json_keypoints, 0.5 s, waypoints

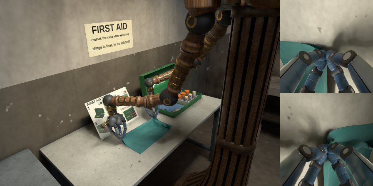R 534 -60 860, -20 10 -97, -60 78 20, 0, tips 0 -8 179, 10 1 181, 3 12 178, -11 0 179. L 578 316 861, -22 -5 -97, 76 62 -20, 1, tips 0 10 180, 10 0 180, 1 -10 179, -11 2 179. Base. Camera -231 1122 1678, 56 -73 -40, -81 -59 -5
{"right": {"points": [558.6, -72.1, 976.6, 540.1, -68.0, 857.7, 528.1, -52.4, 861.8], "thumb": [0.0, -7.6, 179.3], "index": [9.6, 1.0, 180.6], "middle": [2.7, 12.1, 178.4], "ring": [-11.4, -0.5, 178.5]}, "left": {"points": [604.5, 321.0, 977.9, 585.8, 322.1, 858.9, 569.9, 309.0, 863.1], "thumb": [0.0, 10.4, 179.9], "index": [9.7, 0.0, 179.5], "middle": [0.6, -10.2, 179.1], "ring": [-10.7, 1.8, 178.9]}, "base": [0.0, 0.0, 0.000]}

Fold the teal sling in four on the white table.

{"right": {"points": [591.3, -76.5, 951.0, 571.8, -72.3, 832.2, 559.9, -56.7, 836.4], "thumb": [0.0, 17.2, 162.3], "index": [-26.8, 0.0, 152.1], "middle": [-0.3, -21.3, 154.7], "ring": [21.5, 0.2, 154.1]}, "left": {"points": [636.0, 317.5, 952.9, 616.3, 318.4, 834.1, 601.2, 305.9, 838.2], "thumb": [0.0, -15.5, 162.5], "index": [-25.4, 0.1, 153.5], "middle": [-0.2, 23.6, 154.3], "ring": [22.9, 0.0, 154.3]}}
